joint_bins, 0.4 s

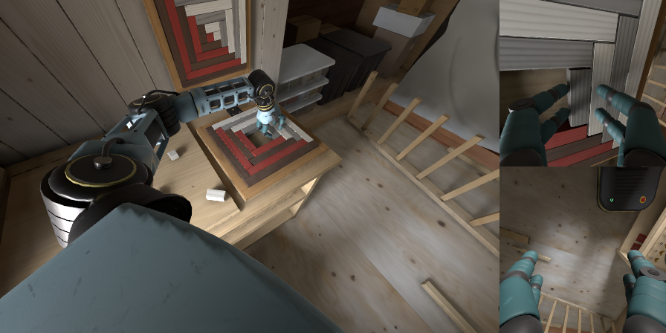R joints 116 98 -97 135 101 -106 -51, 310 -351 209, 0 0 -100, 0 100 0, 112, tips 19 -66 131, 19 66 131, -19 66 131, -19 -66 131. L joints 60 52 -63 83 -111 71 9, 593 304 48, 31 -10 -95, 90 -28 32, 35, tips 18 25 131, 19 -26 131, -19 -26 131, -19 25 131. Torso joints 603. Base. Head 38 55. Camera 110 44 552, 45 35 -82, 61 -79 0

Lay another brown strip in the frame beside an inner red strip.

128 128 128 128 128 128 128 255 128 128 128 128 128 128 128 128 128 128 128 128 145 115 127 112 134 160 123 79 128 128 128 128 128 128 128 128 128 128 128 128 128 128 128 128 128 128
